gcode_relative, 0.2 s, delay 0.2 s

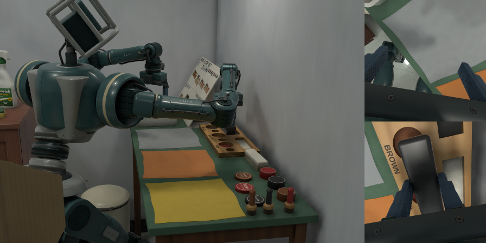R 512 -343 89, 0 0 -100, 72 -70 0, 39. L 414 -45 155, 0 0 -100, 0 -100 0, 110. Base. Camera -925 -1114 584, 79 54 -29, 57 -82 1

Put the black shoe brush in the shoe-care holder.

T1 G91 G1 X31.8 Y21.0 Z-2.3 A-0.1 B0.0 C-0.3 S33.2
